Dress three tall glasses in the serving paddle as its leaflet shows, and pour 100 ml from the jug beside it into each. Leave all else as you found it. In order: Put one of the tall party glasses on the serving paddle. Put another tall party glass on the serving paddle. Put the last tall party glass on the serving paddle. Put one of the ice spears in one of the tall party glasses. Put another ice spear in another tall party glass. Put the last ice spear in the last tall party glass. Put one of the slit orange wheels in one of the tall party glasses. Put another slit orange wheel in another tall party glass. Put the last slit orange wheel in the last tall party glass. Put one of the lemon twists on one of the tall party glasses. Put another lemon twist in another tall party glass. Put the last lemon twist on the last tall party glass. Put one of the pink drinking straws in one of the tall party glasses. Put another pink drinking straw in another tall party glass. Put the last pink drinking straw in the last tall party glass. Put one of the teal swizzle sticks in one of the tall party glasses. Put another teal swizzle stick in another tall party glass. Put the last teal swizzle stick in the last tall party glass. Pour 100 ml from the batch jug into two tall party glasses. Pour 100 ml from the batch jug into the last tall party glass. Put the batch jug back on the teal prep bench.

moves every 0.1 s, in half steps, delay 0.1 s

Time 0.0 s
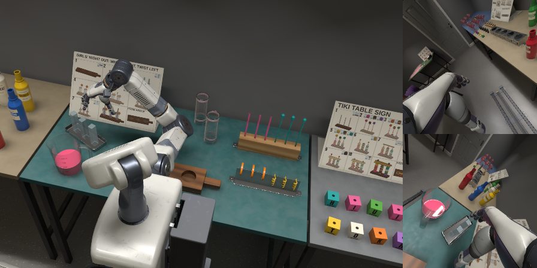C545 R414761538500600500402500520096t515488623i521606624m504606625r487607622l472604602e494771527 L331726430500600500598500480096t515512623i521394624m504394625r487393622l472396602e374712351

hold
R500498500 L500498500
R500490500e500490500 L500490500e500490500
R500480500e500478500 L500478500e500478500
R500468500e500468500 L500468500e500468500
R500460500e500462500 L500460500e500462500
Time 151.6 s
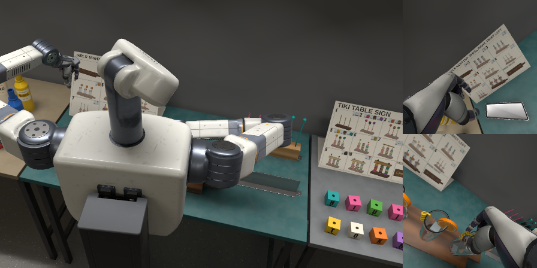C545 R497772502500600500524500597003t516532624i516556626m507544567r490541560l479540554e573710471 L388741555500600500477500403027t515482624i515424626m507456574r490460566l479461559e340682461

hold
hold
hold
hold
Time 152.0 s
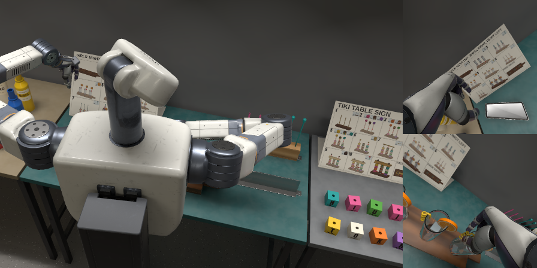C545 R497771502500600501524500597003t516532625i516556626m507544567r490541560l479540554e573710471 L388741555500600500477500403027t515482624i515424626m507456574r490460566l479461559e340682461

R502502501
R508504501
R511506500
R511506500
R508508501
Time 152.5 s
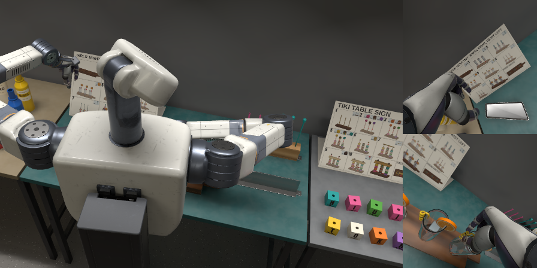C545 R498772502500600501524500597003t516532625i516556626m507544567r490541560l479540554e574710470 L388741555500600500477500403027t515482624i515424626m507456574r490460566l479461559e340682461

R504512501
R500514500
R498514499e497500503
R500512500
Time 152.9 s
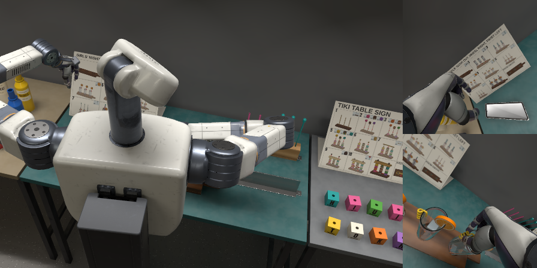C545 R499774502500600501524500597003t516532625i516556626m507544567r490541560l479540554e575711469 L388741555500600500477500403027t515482624i515424626m507456574r490460566l479461559e340682461

R500512500
R500512500
R500512500
R500510500
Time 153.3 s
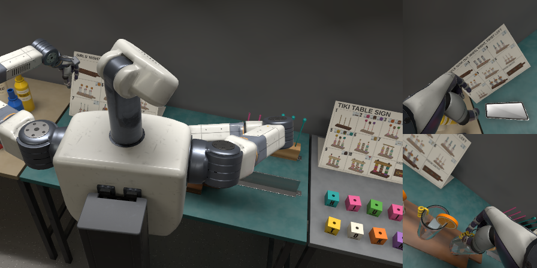C545 R499776502500600500524500597003t516532625i516556626m507544567r490541560l479540554e574711469 L388741555500600500477500403027t515482624i515424626m507456574r490460566l479461559e340682461

hold
hold
hold
Rt500503499i500497499
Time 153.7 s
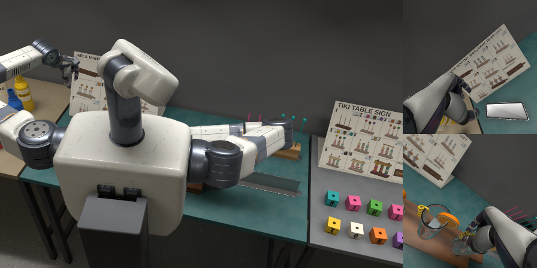C545 R499778502500600501524500597003t516532625i516556626m507544567r490541560l479540554e574712469 L388741555500600500477500403027t515482624i515424626m507456574r490460566l479461559e340682461

Rt501500500i500499500
Rt500498500i500502500
Rt500496500i500504500
Rt499492500i499511499m500500502r500500502l500500501
Rt499494499i499509499l500499502
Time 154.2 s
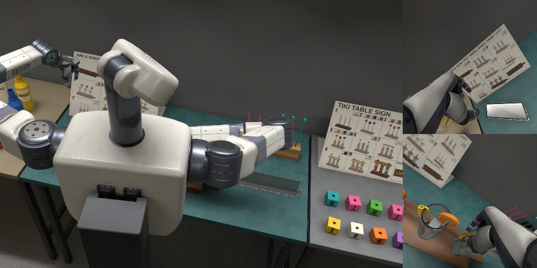C545 R499778502500600501524500597006t516530625i516558626m507544567r490541560l479540554e574712469 L388741555500600500477500403027t515482624i515424626m507456574r490460566l479461559e340682461

Rt499499500m499501503l500498503
Ri500501500m499500502r500500502l501499503
R500488500t500502500m500500502r500500502
R500464500m500500502r500500502
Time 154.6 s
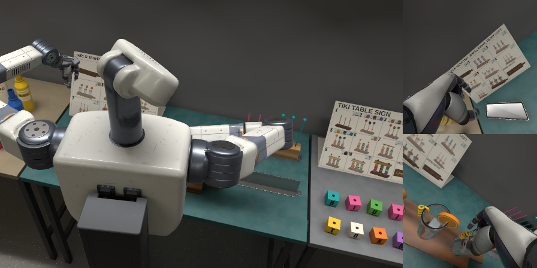C545 R499778502500600501524500597015t515526625i515567625m506545570r490541562l478539557e574712469 L388741555500600500477500403027t515482624i515424626m507456574r490460566l479461559e340682461

R505436504m500500502r500500502l500500501
R512412509500498500500m500500502l500500501e519450505
R532418523498494499500r500499501l500500501
R562448545498488499500m500500502r500499501
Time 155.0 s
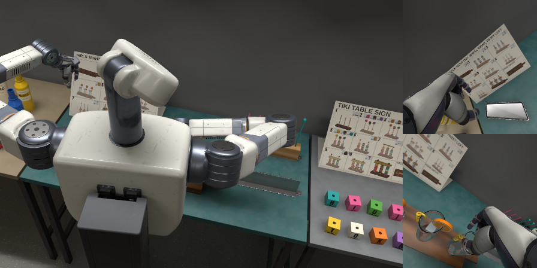C545 R500767503500600501523499597013t515527624i515567626m506544573r490541565l479539559e576707470 L388741555500600500477500403027t515482624i515424626m507456574r490460566l479461559e340682461

R585480562500484500500
R595492570500482500500
R597494571500482500500e556462442
R596492573500482500500e545464449
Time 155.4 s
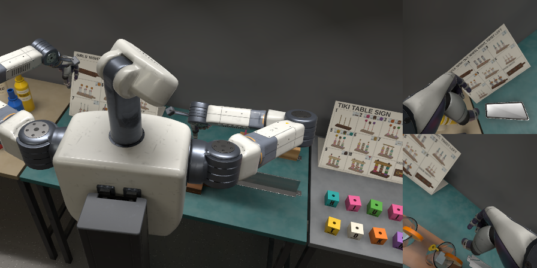C545 R514760514500600500514500599013t515527624i515567625m506544574r490540566l479539559e589698461 L388741555500600500477500403027t515482624i515424626m507456574r490460566l479461559e340683461

R593492570501482503500e537470452
R592492569501482503500
R593494570502482501500
R595494570501482498500
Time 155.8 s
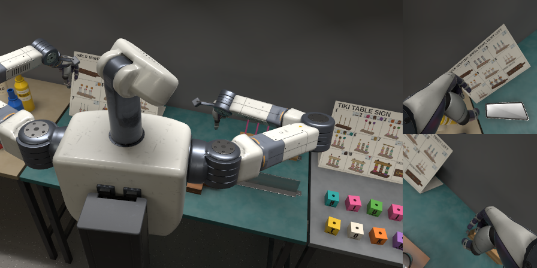C545 R531758526499600500503500600013t515527624i515567625m506544574r490540566l479539559e596691451 L388741555500600500477500403027t515482624i515424626m507456574r490460566l479461559e340682461

R597494571500482500500
R595494570500482500500
R593492570502482501500
R587494565503482499500
